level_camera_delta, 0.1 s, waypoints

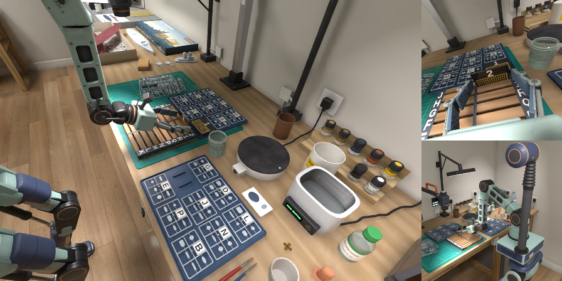R -90 500 640, 76 46 46, 52 0 -85, 102. Base. Camera 1338, 4 68 73, 100 -6 0

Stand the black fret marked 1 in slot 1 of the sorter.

R487485492493500511501 B500500500
